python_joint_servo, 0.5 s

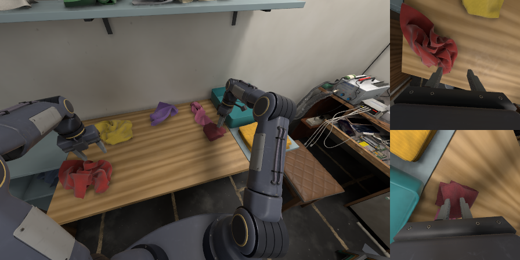R joints 15 48 2 55 -8 85 -51, 566 -322 845, -16 27 -95, -61 73 31, 23. L joints -34 25 -46 90 -2 69 6, 467 276 940, 0 0 -100, 25 -97 0, 60. Torso joints 409. Base. Camera 50 -23 1422, 65 -19 -73, -28 -96 0
right.servo_j([0.267, 0.841, 0.039, 0.960, -0.132, 1.477, -0.884])
right.gripper.move(0.023)
left.servo_j([-0.591, 0.428, -0.810, 1.571, -0.042, 1.207, 0.099])
left.gripper.move(0.060)
torso.move(0.409)
base.move(0.000, 0.000, 0.000)

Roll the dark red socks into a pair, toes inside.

right.servo_j([0.177, 0.714, -0.017, 1.083, -0.191, 1.378, -0.708])
right.gripper.move(0.050)
